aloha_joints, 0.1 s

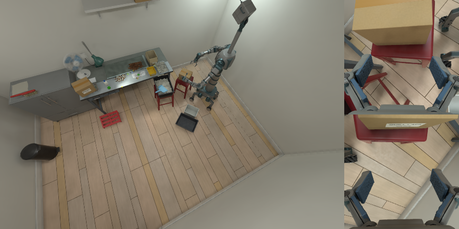R joints 46 35 -69 94 -131 63 -41, 499 -115 673, 23 25 -94, 97 6 25, 96. L joints 19 44 -30 83 89 -60 89, 474 254 666, 20 -67 -72, -98 -7 -20, 96. Torso joints 321. Base. Camera -15 1652 2327, 17 -36 -92, -85 -52 5
[0.333, 0.770, -0.525, 1.443, 1.559, -1.041, 1.561, 0.99, 0.804, 0.615, -1.206, 1.638, -2.280, 1.108, -0.716, 1.00, 0.321, 0.000, 0.000, 0.000]

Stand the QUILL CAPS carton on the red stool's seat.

[0.271, 0.849, -0.490, 1.582, 1.583, -1.038, 1.629, 0.99, 0.807, 0.676, -1.194, 1.773, -2.271, 1.171, -0.661, 1.00, 0.321, 0.000, 0.000, 0.000]
